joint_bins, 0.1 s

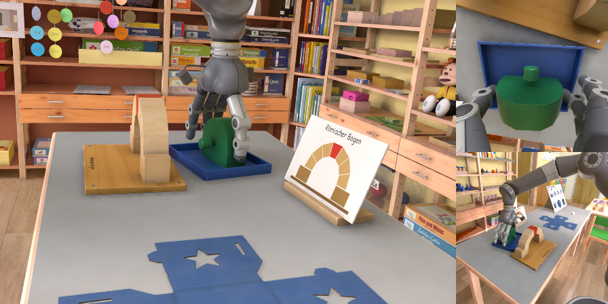R joints -7 48 20 72 -36 71 -104, 704 219 787, 3 2 -100, -39 92 0, 115, tips 0 -75 176, 30 94 176, 0 64 178, -30 95 176. Torso joints 597. Base. Camera 596 -748 1041, 12 95 -28, 99 -11 7

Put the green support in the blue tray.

128 127 128 128 128 129 127 223 128 125 128 128 135 124 128 134 128 128 135 124 128 128 128 128
